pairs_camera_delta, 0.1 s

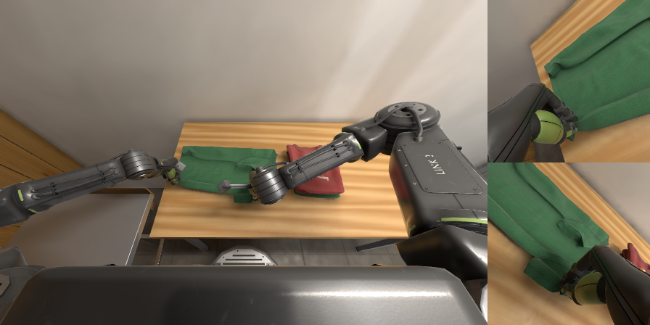R 37 114 565, 0 70 71, -2 -71 70, 0, tips 14 44 124, 22 48 125, 3 53 126, -13 47 122, -27 49 109. L -264 66 640, 0 69 73, 1 73 -69, 0, tips 15 -40 125, 21 -53 126, 4 -49 125, -12 -47 122, -28 -49 110. Base. Head 0 55. Camera 600, 0 -57 -82

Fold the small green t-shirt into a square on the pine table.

R: position x=+0 y=-19 z=-3 rotation rx=-2.6 ry=+0.0 rz=+0.0 thumb thumb_x=+5 thumb_y=+29 thumb_z=-15 index index_x=-3 index_y=-14 index_z=-8 middle middle_x=+2 middle_y=-10 middle_z=-5 ring ring_x=+0 ring_y=+0 ring_z=+0 little little_x=+0 little_y=+1 little_z=+0 | L: position x=+0 y=-8 z=+0 rotation rx=-2.6 ry=+0.0 rz=+0.0 thumb thumb_x=+4 thumb_y=-33 thumb_z=-16 index index_x=-1 index_y=+21 index_z=-9 middle middle_x=+1 middle_y=+6 middle_z=-3 ring ring_x=+0 ring_y=+0 ring_z=+0 little little_x=+1 little_y=-1 little_z=+0 | base forward=+0 left=+0 turn_left=+0.0
